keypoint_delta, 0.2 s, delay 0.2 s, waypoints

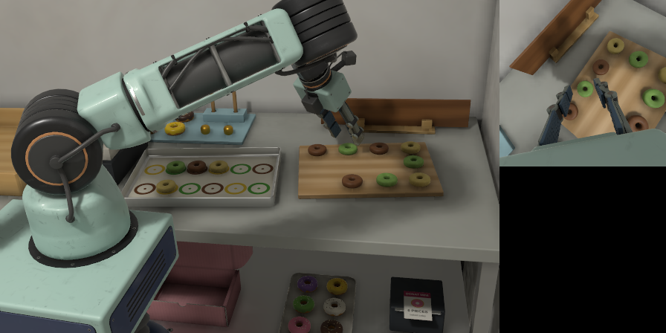R 168 600 1207, 36 86 36, 69 1 -72, 52. Camera 664, -4 49 87, 100 8 0

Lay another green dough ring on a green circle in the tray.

R504504500502500502502500502
